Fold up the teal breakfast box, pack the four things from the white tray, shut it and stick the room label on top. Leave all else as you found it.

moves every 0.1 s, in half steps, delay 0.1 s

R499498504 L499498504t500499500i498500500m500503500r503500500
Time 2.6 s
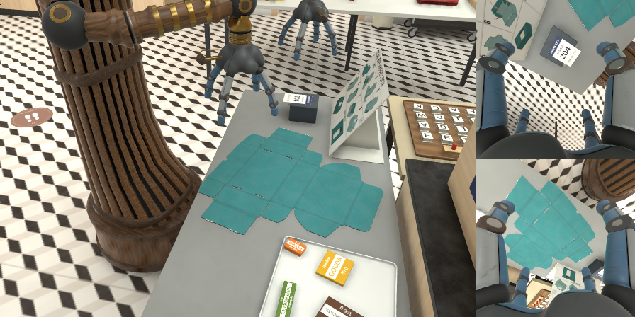C537 R502637498500600500546500589195t500390679i609500679m500609679r391500679e401573474 L567640615500600500454500411196t500610679i610500679m500390679r390500679e467575587

Lt500494501i491500502m500509502r509500502
L499500502t500468508i480500505m500520505r520500505
Lt500468508i480500505m500520505r520500505
Lt500468506i480500504m500520504r520500504
Lt500480501i480500502m500520502r520500502
Lt500486500i480500502m500520502r520500502
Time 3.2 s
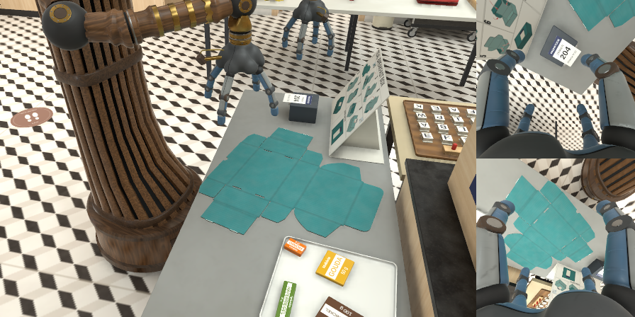C537 R502637498500600500546500589195t500390679i609500679m500609679r391500679e401573474 L567640614500600500454500411139t500573687i586500684m500414684r414500684e467575587

Lt500490498i480500500m500520500r520500500
Lt500491497i480500499m500520499r520500499
Lt500489496i483500498m500517498r517500498
Lt500487495i486500498m500513498r513500498
Lt500488495i490500497m500510497r510500497
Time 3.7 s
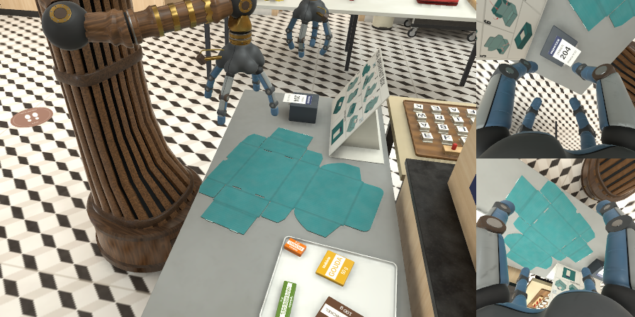C537 R502637498500600500546500589195t500390679i609500679m500609679r391500679e401573474 L567640614500600500454500411092t500555683i557500684m500443684r443500684e467575587

Li492500497m500507497r508500497
Li494500497m500506497r506500497
Li495500497m500505497r505500497
L499498504i497500498r503500498
L496498505m500502499
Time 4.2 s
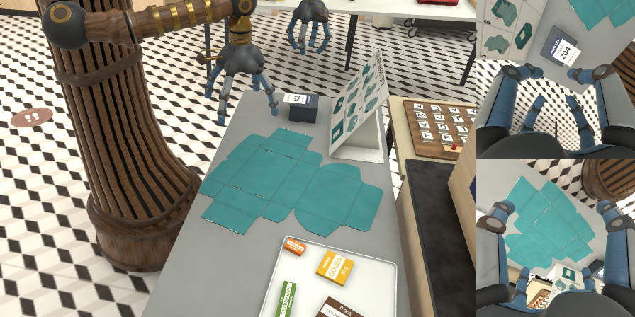C537 R502637498500600500546500589195t500390679i609500679m500609679r391500679e401573474 L567640614500600500454500411071t500545679i546500679m500454679r454500679e467575587

L496498505
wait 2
Rt500502501i499500500m500499500r501500500
Rt500525509i491501504m500491504r509501504
Rt500564512i464503511m500464511r536502511
Rt500598500i439504512m499439512r561503512
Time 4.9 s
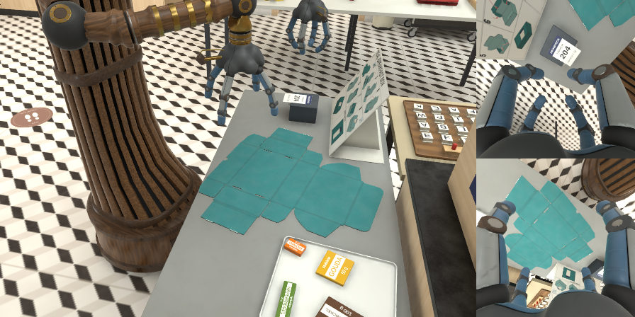C537 R502637498500600500546500589182t500404684i605500681m500605681r395500681e401573474 L567639615500600500454500411070t500545679i545500679m500455679r455500679e466575587

Rt500613472i436504507m499436507r564503507
Rt500579468i458503502m499458502r542502502
Rt500540477i481502499m500482499r519501499
Rt500510492m500495500
Rt500497503i493499495m500494496r506499495
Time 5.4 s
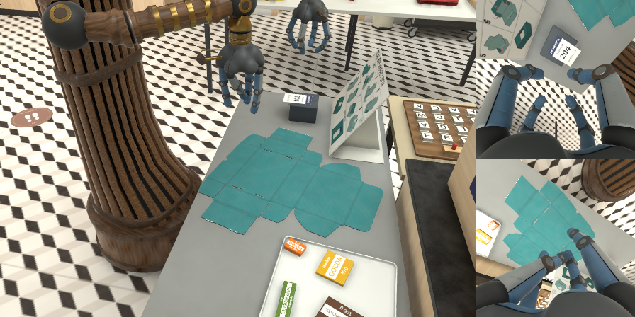C537 R502637498500600500546500589000t500527661i540505691m499541691r460504691e401573474 L567639615500600500454500411070t500545679i545500679m500455679r455500679e466575587

Rt500487510i489497480m500488481r511498480
Rt500482513i493495456m501489457r512497457
Rt500477514i501496448m501502447r499497448
Ri507497465m501503461r493498465
Rt500489506i508499483m500500475r491499485
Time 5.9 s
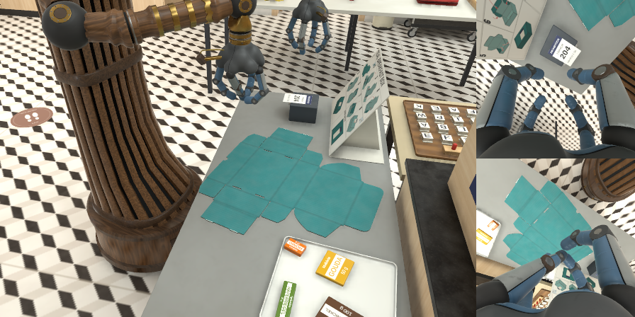C537 R502637498500600500546500589002t500507675i528501643m500529646r474500643e401573474 L567639615500600500454500411070t500545679i545500679m500455679r455500679e466575587

Rt500496502i505500494m500504494r494500497
Rm500503496r497500496
Rr498500496
Rm500501499 L503498505501502498500
L509494505501506496500
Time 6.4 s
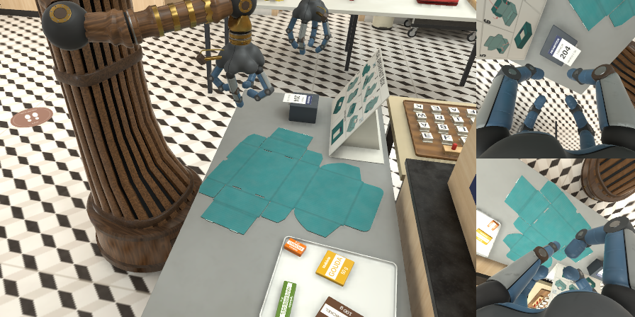C537 R502637498500600500546500589015t500500679i534500632m500534632r466500632e401573474 L567639615500600500453500411070t500545679i545500679m500455679r455500679e466575587

L517488507500510494500
L526482509500514492500
L534478511503520490500e518508517
L543472510504526486500e517514523
L549468511506530485500e518514526
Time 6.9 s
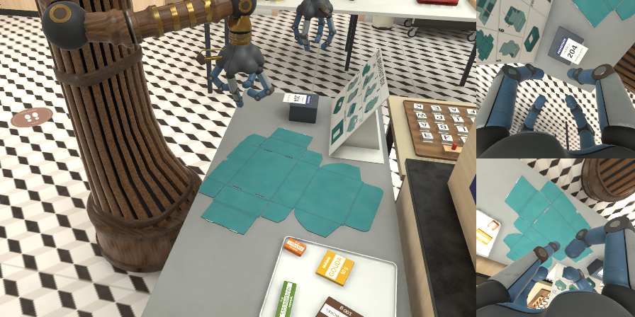C537 R502637498500600500546500589015t500500679i534500632m500534632r466500632e401573474 L575635616508600502441506419070t500545679i545500679m500455679r455500679e469577590

L551464510507534483500e517514528
L554460506508540479500e517516529
L557458503512544478500e516518531
L556456499514546479500e517518536
L553458496516550479500e517520538
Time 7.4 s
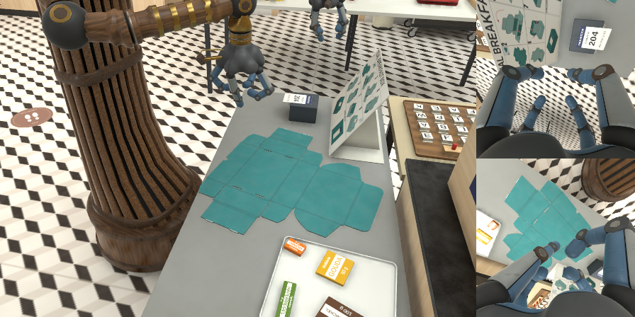C537 R502637498500600500546500589015t500500679i534500632m500534632r466500632e401573474 L591624617525597505418524447070t500545679i545500679m500455679r455500679e473582598

L549460488518554480500e514520539
L544462483520558481500e512522541
L539466477522558481500e509522542
L533472472523560483500e507524543
L525480463523560483500e505524543
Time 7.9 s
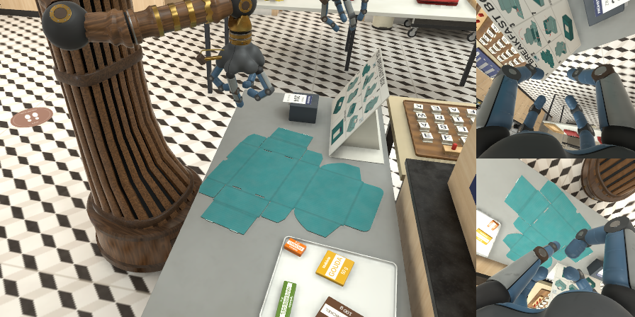C537 R502637498500600500546500589015t500500679i534500632m500534632r466500632e401573474 L605614612544590504410543502070t500545679i545500679m500455679r455500679e476588610

L515488459525560486500e501524544
L508494455525560486500e499522541
L500502452524560488500e495520540
L493510450525558490500e494520538
L486518451523556490500e494518536
